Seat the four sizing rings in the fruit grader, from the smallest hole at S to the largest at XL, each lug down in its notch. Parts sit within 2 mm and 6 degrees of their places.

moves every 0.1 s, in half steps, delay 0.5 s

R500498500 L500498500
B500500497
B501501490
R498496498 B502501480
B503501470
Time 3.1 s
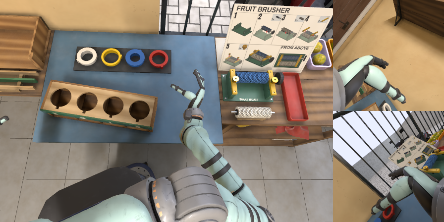C572 R525662331442506582582505557081t513490603i518589604m503589605e569656221 L392635292551497586586508450081t513510603i518411604m503411605e390678180

B505502460
L498498500 B506503451
R498498502 B506503443
B507503437
B508503431
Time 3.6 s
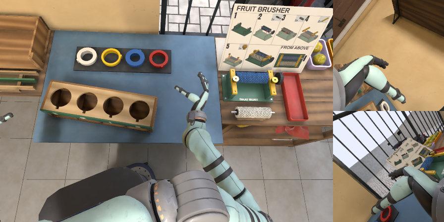C572 R531662327447506585585505552081t513490603i518589604m503589605e569656215 L396635297556497583583508445081t513510603i518411604m503411605e388678185

B508504426
B508504423
B509504422
B509504421
B509503422
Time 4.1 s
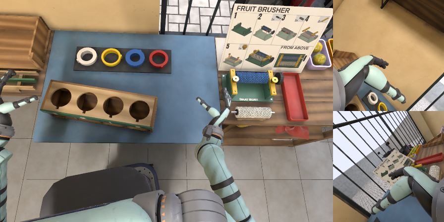C572 R552662312468506594595505532081t513490603i518589604m503589605e565656195 L414635313573497569569508428081t513510603i518411604m503411605e381678206

B509503425
B508504429
B507503433
B506503439
B506503446
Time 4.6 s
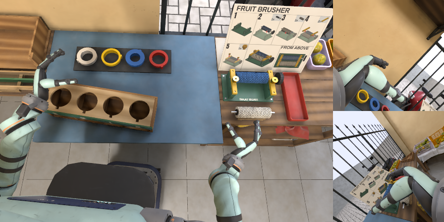C572 R576662283500506600600505500081t513490603i518589604m503589605e552656169 L446636328591497541541508409081t513510603i518411604m503411605e379678235

B505502455
B504502464
B503502474
B502501484
B501500493
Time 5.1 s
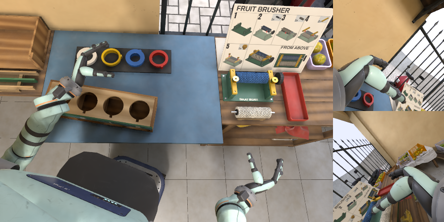C572 R587662257523506597597505477081t513490603i518589604m503589605e536656152 L471635332598497519519508402081t513510603i518411604m503411605e385678258

hold
hold
hold
hold
L494528525497490510500t500498501i500502501m500503500
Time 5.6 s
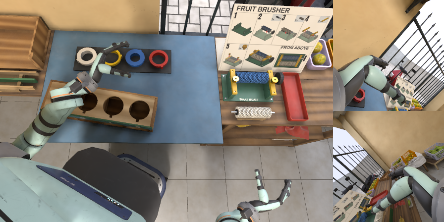C572 R589662250530506595595505470081t513490603i518589604m503589605e529656147 L478636332599497512512508401081t513510603i518411604m503411605e388678266

L491556549494482523500t500492501i500508501m500508500
L490566557493480527500t500489501i500511501m500512500
L490566557490478525500t500488500i500512500m500512500
L490566555490478525500t500488500i500511500m500512500e530506503
L492566555491478527500t500488500i500511500m500512500e529504511
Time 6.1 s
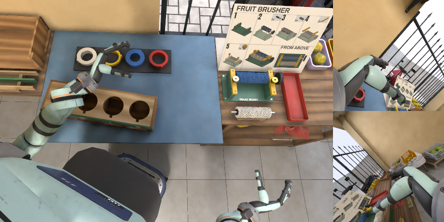C572 R589662250530506595595505470081t513490603i518589604m503589605e529656148 L478640336599503517516508402081t513509604i518412605m503412605e389678266

L492566555488478525500t500487500i500512500m500512500e521502524
L492564557486476524500t500498500i500501500m500502500e521500530
L490566557487476525500t500494500i500502500m500501500e520498538
L490566557487478525500t500499500i500503500m500502500e526498536
L492566557484478524500t500496500m500505500e528496539
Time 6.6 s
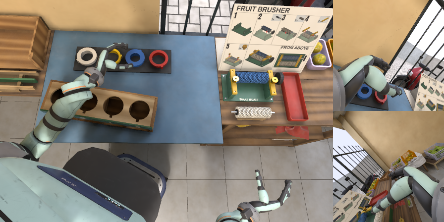C572 R589662250530506595595505470081t513490603i518589604m503589605e529656148 L475658351591526532532506405052t513493604i518428606m503428605e395679267

L492564555484478522500t500496500i500505500m500505500e529492545
L492564557484478522500m500501500e534490543
L492566557482478522500t500491498i500506499m500502499e535486551
L492564557480478522500t500499500i500502500m500501500e539484552
L492564557480478520500i500499500e547482551
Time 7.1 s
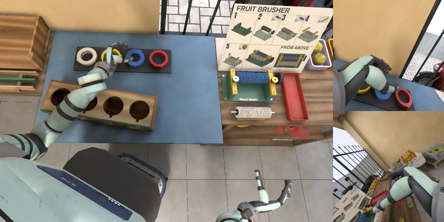C572 R589662250530506595595505470081t513490603i518589604m503589605e529656147 L472678367574550545550503414038t513486605i518436606m503435605e401679277

L494566557480478518500i500498500e544472560
L491560553482480518500e546466560
L492540537485486514500e538474540
L496520519491492507500
L499506506
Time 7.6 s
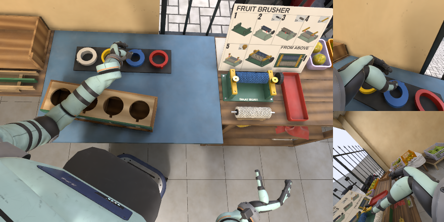C572 R589662250530506595595505470081t513490603i518589604m503589605e529656147 L469700385551572547568500427030t513482604i518439605m504438605e411675291

hold
hold
hold
hold
hold
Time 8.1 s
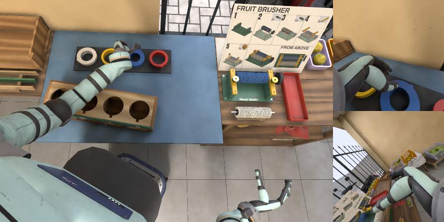C572 R590662250530506595595505470081t513490603i518589604m503589605e529656148 L468709392540580545575500433031t513482605i518439605m504438605e419669301

L498494500
hold
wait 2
L498518500
L498538500
L498538500
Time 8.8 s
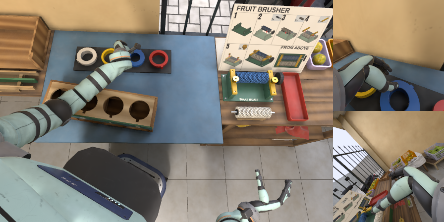C572 R589662250530506595595505470081t513490603i518589604m503589605e529656148 L468708392540580545574500433031t513482605i518439605m504438605e419669301

L498528498
L498514498
hold
hold
Lt500497500i500502500m500503500
Lt500495500i500504500m500505500
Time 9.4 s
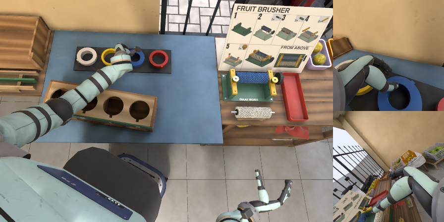C572 R590662250530506595595505470081t513490603i518589604m503589605e529656148 L468716392540580545574500433031t513482605i518439605m504438605e420668302

L500498498t500495500i500504500m500505500
Lt500495500i500504500m500505500
L498498500t500501500i500504500m500505500
Li500504500m500505500
Li500504500m500505500
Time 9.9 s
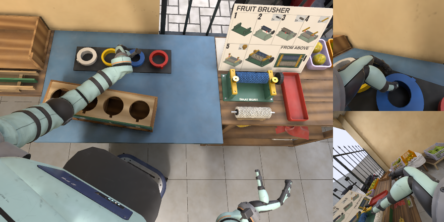C572 R589662250530506595595505470081t513490603i518589604m503589605e529656148 L468717392540580545574500433027t513480605i518440605m504440605e420668302

Li500504500m500505500
Li500504500m500505500
Li500504500m500500499
Li500505500m500499499
Li500505500
Lt500493499i500502499m500503500
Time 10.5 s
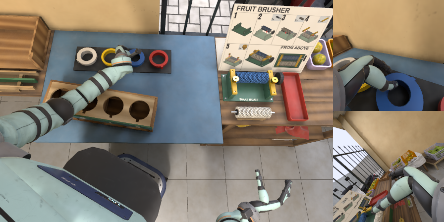C572 R589662250530506595595505470081t513490603i518589604m503589605e529656148 L468717392540580545574500433019t513481605i518449605m504450606e420668302

Lt501488498i500504498m500505499
Lt501484496i499506496m500506498
L498494498i499507497m500505498
L498480498i499508497m500506498
L498464500
L498444498t501487497
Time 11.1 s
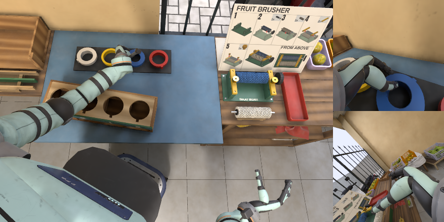C572 R589662250530506595595505470081t513490603i518589604m503589605e529656148 L468717392540580545574500433016t513479605i518451605m503450605e420668302

L498434498e490502499
L498454498
hold
hold
L500496500
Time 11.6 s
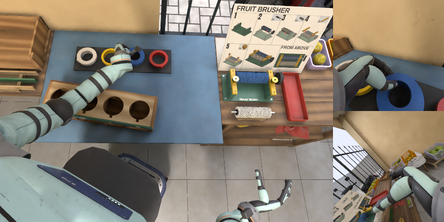C572 R589662250530506595595505470081t513490603i518589604m503589605e529656148 L468710392540580545574500433015t513479605i517451605m503451605e419669301

L498494498500502500500
L487488493500516500500
L479482488500530498500
L474478483500536498500
L474476481498538500500
L474476483498540500500e420488508
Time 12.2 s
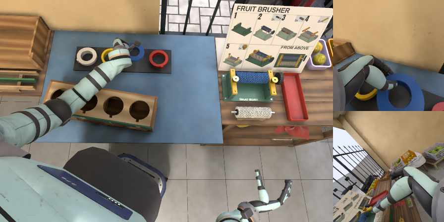C572 R590662250530506595595505470081t513490603i518589604m503589605e529656148 L468705392540580545574500433015t512479605i517451605m503451605e418669301

L476476482498540498500e419480512
L478476480498538498500e423474512
L478476478498538498500e425468514
L478476478498540498500
L478476478498540500500
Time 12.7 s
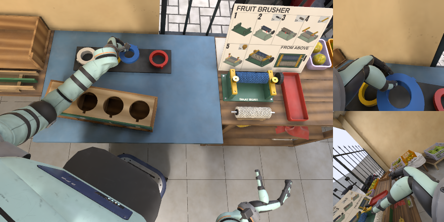C572 R589662250530506595595505470081t513490603i518589604m503589605e529656147 L462700388552580529549500413015t512479605i517451605m503451605e400669300

L478476478498538500500
L480476478498538498500
L479476476498540498500
L479474476498540500500
L479476474498538500500
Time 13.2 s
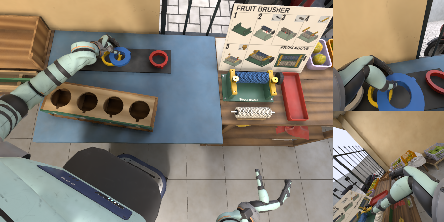C572 R589662250530506595595505470081t513490603i518589604m503589605e529656148 L457694381559581507514499401015t512479605i517451605m503451605e380660304

L479478472498538500500
L479480470498540500500
L477482470498540500500
L477484468498538500500
L478488466498538500500
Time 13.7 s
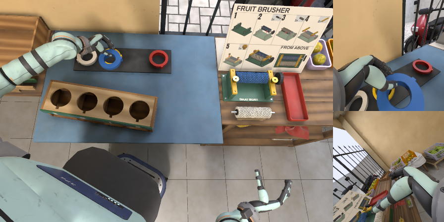C572 R589662250530506595595505470081t513490603i518589604m503589605e529656148 L452689375558581487482498402015t512479605i517451605m503451605e366646309

L476490466498540500500
L476492466498540500500
L476494464498538502500
L476498462498538502500t501486496i500506498
L476498462498538500500
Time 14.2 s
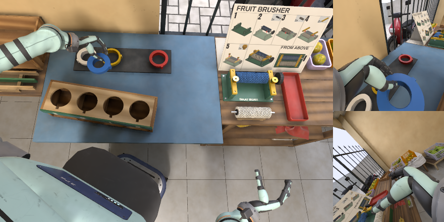C572 R589662250530506595595505470081t513490603i518589604m503589605e529656148 L446685366549581467448497415015t512479605i517451605m503451605e361637309

L474498462498540500500
L474498460500540502500
L474498458500538502500
L472498459498538502500
L470498459498538502500
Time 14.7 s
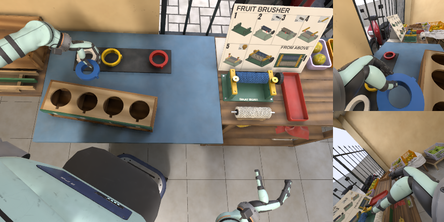C572 R589662250530506595595505470081t513490603i518589604m503589605e529656148 L439685355533581452421495439015t512479605i517451605m503451605e359637308

L470498459498540502500
L469498457498540502500
L469498457500538502500
L469498457500538502500m501507497
L468498457500538502500
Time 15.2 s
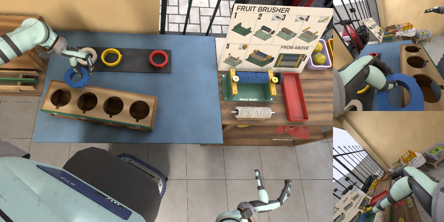C572 R589662250530506595595505470081t513490603i518589604m503589605e529656148 L430685343511581443404495474015t512479604i518451605m503451605e358635308

L468502457500540502500
L468512459500538504500
L472518465500534502500
L482518478498520502500
L493516493
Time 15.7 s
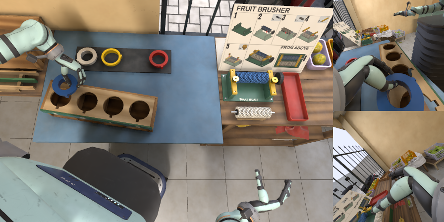C572 R589662250530506595595505470081t513490603i518589604m503589605e529656148 L422685332491582443400494507015t512479604i518451605m503451605e356632308

L500510498500502500500
L502506500
L502502500500500502500
hold
hold
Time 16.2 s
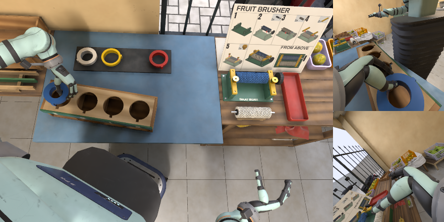C572 R589662250530506595595505470081t513490603i518589604m503589605e529656148 L415690324475581448406492533015t512479604i518451605m504451605e356633308

hold
hold
L502500498502498498500
L504502496504496496500
L504504496
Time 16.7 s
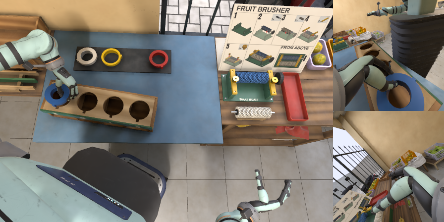C572 R589662250530506595595505470081t513490603i518589604m503589605e529656148 L415692324474581448406492533015t512479604i518451605m504451605e357634308

L504504496
L502502498498502496500
L500500500497502490500
L498500500497504490500
L498500498497508494500
L498500498498506496500
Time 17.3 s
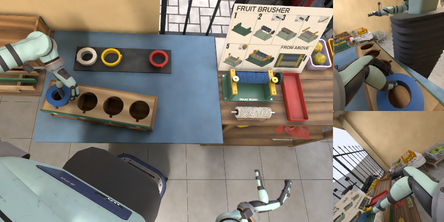C572 R589662250530506595595505470081t513490603i518589604m503589605e529656148 L416693324477583449405493532015t512479604i518451605m504451605e357635306

L498498498498504496500
hold
L500498500500500498500
hold
hold
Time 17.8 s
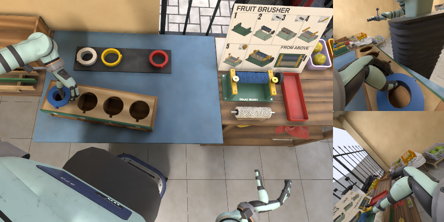C572 R589662250530506595595505470081t513490603i518589604m503589605e529656148 L415694323481582447407501536015t512479604i518451605m504451605e357637306

hold
Lt501493498i500503499m500504498
Lt501500500i500501500m500501500
Lt500501500i500499500m500499500
Lt500501500i500498500m500498500
Lt500501500i500497500m500497500
Lt500502500i500497500m500497500
Lt500505500i500492500m500490500
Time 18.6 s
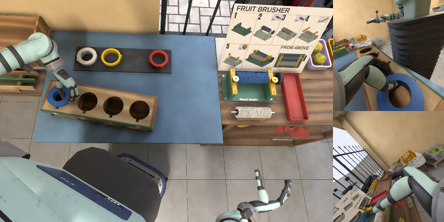C572 R589662250530506595595505470081t513490603i518589604m503589605e529656148 L415694323482582447407503536016t513480604i518451605m504451605e358637306

Lt500502500i500492500
Lt500499500m500493500
Lt500498500
hold
hold
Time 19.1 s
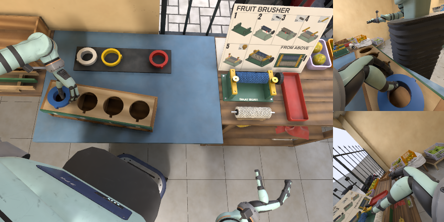C572 R589662250530506595595505470081t513490603i518589604m503589605e529656148 L415694324481582447407503536024t513483605i518446605m504446606e358637306

L501460508500492500500
L502430520500482500500
L502444538500474502500
L503470554498466502500t500499500m500501500
L504488564498462500500
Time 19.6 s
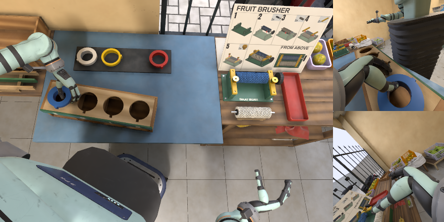C572 R589662250530506595595505470081t513490603i518589604m503589605e529656148 L415694324481582447407503536030t513482605i518440605m504439606e358637306

L505496568500462500500
L505498568500462500500
L505502566500464500500
L504506564500464500500
L506510564502462502500
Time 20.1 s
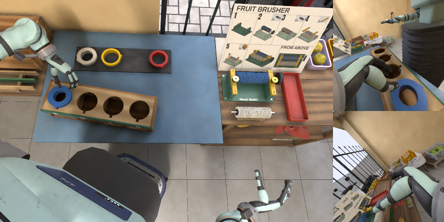C572 R589662250530506595595505470081t513490603i518589604m503589605e529656148 L416683335495582443401502511029t513482605i518440605m504440606e356631308

L506516562502462502500
L504520562500462500500
L504526560500462500500
L506528558502462502500
L506532556502462502500
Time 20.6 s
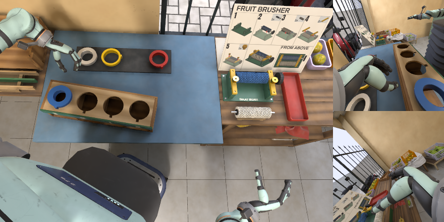C572 R589662250530506595595505470081t513490603i518589604m503589605e529656148 L418685354515581444403501476029t513481605i518440605m504440606e360633311

L505534554500462500500
L505534554500462500500
L505534554502462502500
L503534554502462502500
L505534552500462502500
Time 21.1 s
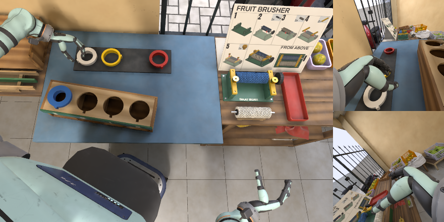C572 R589662250530506595595505470081t513490603i518589604m503589605e529656148 L420694372535581453419501441029t513481605i518440605m504440606e366639314

L505534554500460502500
L505532550502462502500
L503522534502474500500
L504510518502486500500
L503504506
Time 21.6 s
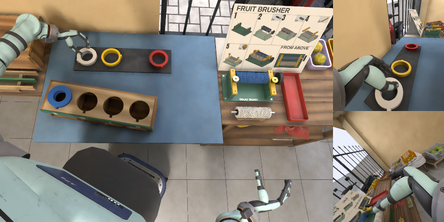C572 R589662250530506595595505470081t513490603i518589604m503589605e529656148 L422703388549580467445499416029t513481605i518440605m504440606e375644316

hold
hold
hold
hold
L500518500500500502500
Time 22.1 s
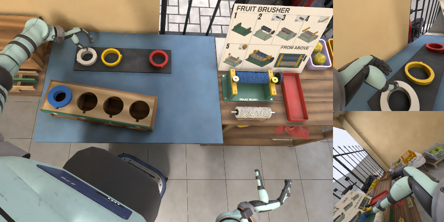C572 R589662250530506595595505470081t513490603i518589604m503589605e529656148 L423708395555580476460500408029t513481605i518440605m504440606e381646318

L500540500
L502540500
L502528500
L500514498
L500502498
hold
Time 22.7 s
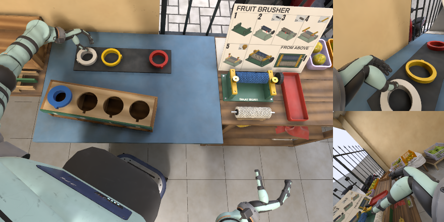C572 R589662250530506595595505470081t513490603i518589604m503589605e529656148 L422714395554581476460500408029t513481605i518440605m504440606e386647320

Lt500497500i500502500m500504500
Lt500495500i500504500m500506500
L500498500t500495500i500504500
Lt500495500i500504500m500506500
Lt500496500i500504500m500506500
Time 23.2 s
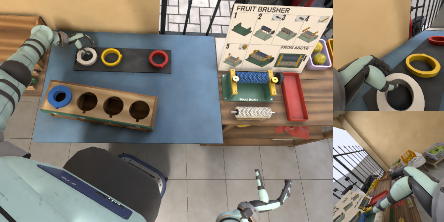C572 R589662250530506595595505470081t513490603i518589604m503589605e529656148 L423717395554581476460500408029t513481605i518440605m504440606e393647322

Lt500501500i500504500m500506500
Li500505500m500506499
Li500505500m500501499
Li500505500
Li500505500
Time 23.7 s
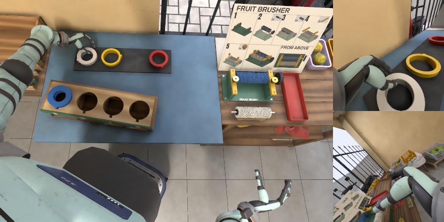C572 R589662250530506595595505470081t513490603i518589604m503589605e529656148 L423717395554581476460500408017t513476605i518445605m504448606e395647323

Li500505500
Lt500495499i500502499m500501499
Lt500491498i500504498m500503499
Lt501487497i499505497m500504499
Li499506497
